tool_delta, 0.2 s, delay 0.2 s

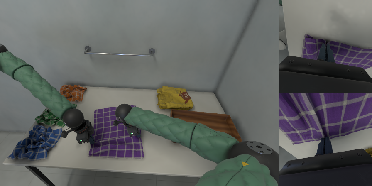R 6 710 477, 34 94 5, -13 -1 99, 2. L -253 711 431, 20 98 4, -14 -1 99, 3. Base. Camera 745, 1 64 77, 100 -2 0

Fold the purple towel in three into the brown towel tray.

R472503443496500502498 L483515438497500502503 B500500500
